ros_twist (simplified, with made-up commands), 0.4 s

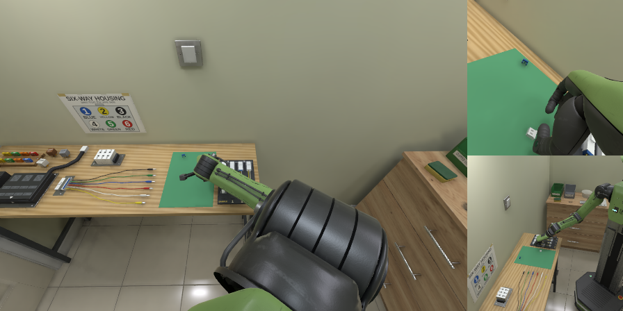R 480 -401 849, 6 -5 -100, 73 -68 8, 10, tips 17 30 106, 18 64 108, 6 44 74, -10 40 66. Head -55 48. Camera 95 -65 1517, 38 -55 -74, -82 -57 0

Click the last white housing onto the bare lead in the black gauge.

twist: {linear: {x: 0.000, y: -0.001, z: -0.073}, angular: {x: 0.00, y: 0.00, z: 0.00}}
gripper: {position: 0.010}
thumb: {thumb_x: 0.000, thumb_y: 0.000, thumb_z: 0.000}
index: {index_x: 0.000, index_y: 0.000, index_z: 0.000}
middle: {middle_x: 0.000, middle_y: 0.000, middle_z: 0.000}
ring: {ring_x: 0.000, ring_y: 0.000, ring_z: 0.000}
head: {pan: 0.00, tilt: 0.00}
